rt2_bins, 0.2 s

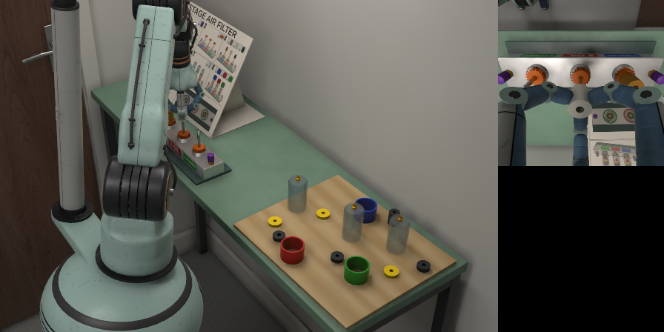R 301 411 970, -1 0 -100, 50 87 -1, 20, tips 0 -19 132, 16 8 132, -15 8 132. Base. Camera -465 -1045 1991, 45 67 -59, 83 -56 -1

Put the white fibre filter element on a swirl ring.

0 128 128 116 128 128 128 246 128 128 128 128 128 128 128 128 128 128 128 128
